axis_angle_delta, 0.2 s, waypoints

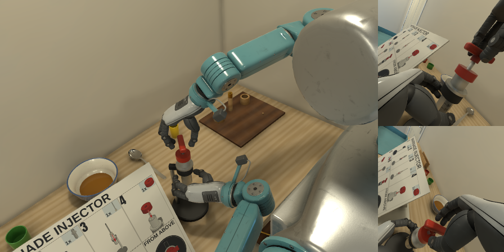R 482 -18 267, 0 1 -100, 78 62 1, 34, tips 15 23 124, 24 71 125, 7 71 125. L 476 -14 143, 89 -31 -33, -33 -94 0, 44, tips 15 -18 124, 24 -77 125, 6 -76 125. Base. Camera -16 375 857, 58 -49 -65, -71 -70 -10

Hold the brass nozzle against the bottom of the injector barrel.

right position: 1.3 -5.2 2.2; rotation: 0.40 0.26 -0.88 14.4; gripper: 3.5; thumb: 0.0 -0.1 0.0; index: 0.0 0.1 0.0; middle: 0.0 0.1 0.0
left rotation: 0.98 -0.21 0.00 0.5; gripper: 4.5; thumb: 0.0 0.0 0.0; index: 0.0 0.0 0.0; middle: 0.1 0.0 0.0
base: 0.0 0.0 0.0
